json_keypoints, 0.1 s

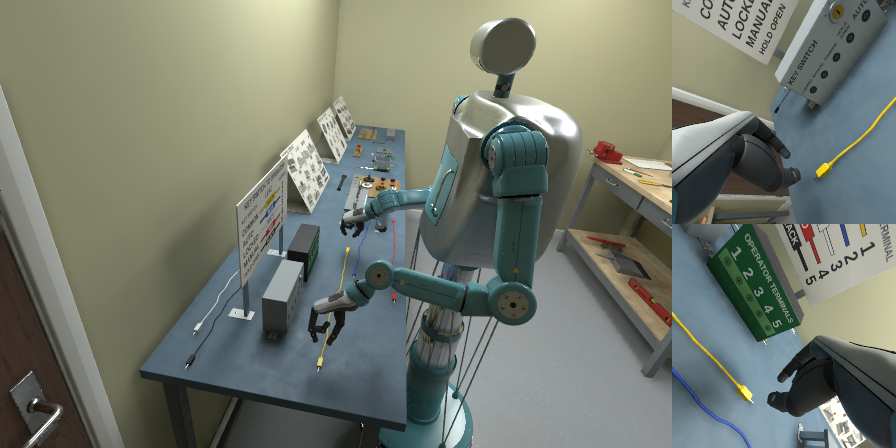R 367 -186 83, 7 -34 -94, 99 -4 9, 9, tips 15 29 124, 15 64 126, 6 44 74. L 390 358 88, 7 31 -95, -100 -3 -9, 9, tips 15 -29 124, 15 -64 125, 6 -44 74. Base. Camera 332 1012 770, 7 -88 -48, -99 -12 8
{"right": {"points": [358.4, -144.5, 195.3, 352.8, -184.9, 81.5, 381.8, -186.2, 84.3], "thumb": [14.8, 29.5, 124.4], "index": [15.2, 63.8, 125.6], "middle": [6.3, 43.5, 74.5]}, "left": {"points": [381.1, 320.2, 201.2, 375.4, 357.2, 86.2, 404.5, 358.1, 88.8], "thumb": [14.8, -29.5, 124.4], "index": [15.2, -63.6, 125.2], "middle": [6.3, -43.7, 74.4]}, "base": [0.0, 0.0, 0.000]}

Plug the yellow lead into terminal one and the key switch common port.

{"right": {"points": [361.0, -136.8, 179.1, 353.1, -183.9, 68.0, 382.5, -185.3, 70.5], "thumb": [14.8, 29.4, 124.4], "index": [14.5, 64.5, 125.6], "middle": [6.3, 43.3, 73.9]}, "left": {"points": [380.7, 310.5, 181.3, 375.5, 357.0, 69.9, 404.9, 356.2, 72.1], "thumb": [14.8, -29.4, 124.4], "index": [14.5, -64.3, 125.7], "middle": [6.3, -43.6, 74.4]}}
